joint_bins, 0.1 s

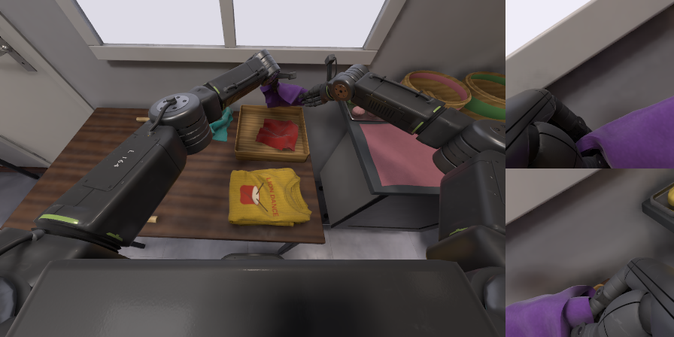R joints 78 45 -84 81 64 -44 115, 692 -190 941, 35 74 -57, 67 -62 -41, 0, tips 12 31 106, 17 42 105, 3 41 107, -10 38 103, -23 40 91. L joints 82 -9 -83 32 48 -43 56, 743 -86 942, 23 -21 -95, -97 3 -24, 0, tips 15 -31 104, 19 -44 106, 4 -43 106, -11 -39 102, -23 -40 92. Torso joints 681. Base. Head 0 58. Camera 124 -2 1336, 53 0 -85, 0 -100 0

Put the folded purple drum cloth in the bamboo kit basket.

127 126 127 127 126 127 131 0 128 128 128 128 128 128 128 128 128 128 128 128 128 128 128 127 130 128 130 127 129 129 0 128 128 128 128 128 128 128 128 128 128 128 128 128 128 128 128 128 128 128 128 128
